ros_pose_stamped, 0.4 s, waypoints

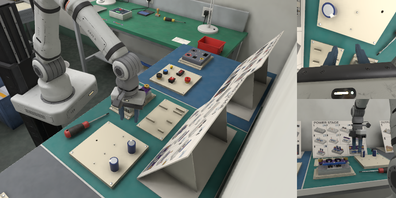R 519 -109 96, -1 1 -100, -98 -18 1, 44. Camera 790 -610 671, -28 71 -65, 92 39 3
pose: {position: {x: 0.5192, y: -0.1094, z: 0.0958}, orientation: {x: -0.767, y: 0.642, z: 0.006, w: 0.001}}
gripper: {position: 0.0439}

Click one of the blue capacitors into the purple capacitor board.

pose: {position: {x: 0.5658, y: -0.1899, z: 0.0864}, orientation: {x: -0.892, y: 0.452, z: 0.006, w: -0.001}}
